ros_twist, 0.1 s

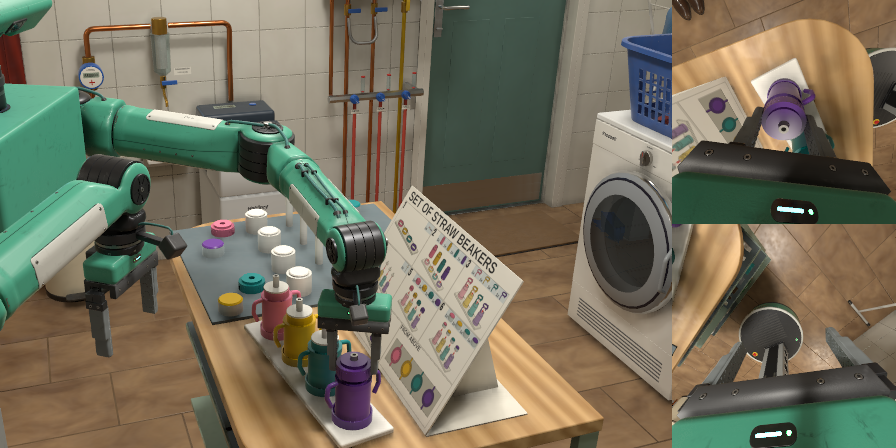R 361 -269 269, 0 0 -100, -21 -98 0, 110. L 665 -104 121, 1 0 -100, -100 5 -1, 55. Base. Camera 737 -1224 873, -8 91 -41, 99 10 2

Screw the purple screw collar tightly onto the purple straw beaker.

right_twist: {linear: {x: 0.000, y: 0.000, z: 0.000}, angular: {x: 0.00, y: 0.00, z: 0.00}}
right_gripper: {position: 0.110}
left_twist: {linear: {x: 0.000, y: 0.000, z: 0.000}, angular: {x: 0.00, y: 0.00, z: -2.00}}
left_gripper: {position: 0.045}
cmd_vel: {linear: {x: 0.000, y: 0.000}, angular: {z: 0.00}}
